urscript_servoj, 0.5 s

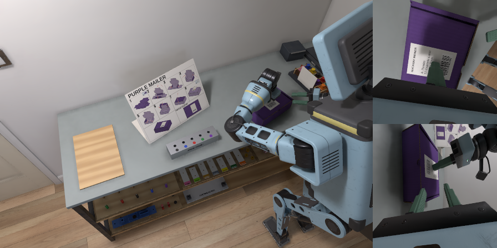R joints 43 46 -51 139 3 -45 -50, 429 -72 122, 71 61 -34, 25 22 94, 44. L joints 85 20 -61 99 64 -94 -12, 502 34 90, 5 -24 -97, -98 -20 0, 0. Torso joints 396. Base. Camera -192 812 1184, 55 -22 -81, -42 -91 -4
servoj([0.7578, 0.7943, -0.8965, 2.4254, 0.0497, -0.7837, -0.8763]) # right
rq_move(152) # right
servoj([1.4920, 0.3572, -1.0734, 1.7206, 1.1183, -1.6448, -0.2092]) # left
rq_move(255) # left
set_torso([0.396])
set_base([0.000, 0.000, 0.0000])

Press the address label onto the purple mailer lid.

servoj([0.7608, 0.7942, -0.8961, 2.4262, 0.0522, -0.7851, -0.8772]) # right
servoj([1.4602, 0.3777, -1.1114, 1.8403, 1.0984, -1.6436, -0.1115]) # left
